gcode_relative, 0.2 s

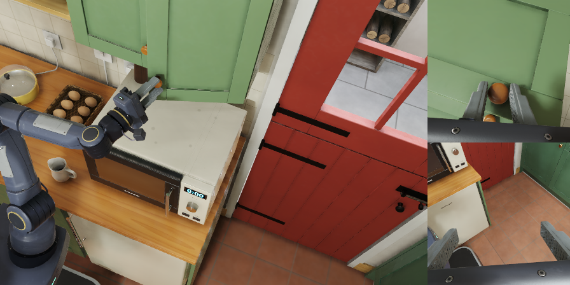R 371 -280 1355, 41 65 -64, 85 -53 1, 110. L 338 535 1519, 31 94 16, 23 9 -97, 29. Camera 649 -112 2327, -10 55 -83, 93 35 12

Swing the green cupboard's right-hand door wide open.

T1 G91 G1 X-0.3 Y-0.2 Z0.0
T2 G91 G1 X23.5 Y-33.2 Z0.8 A1.7 B0.9 C2.1 S0.3
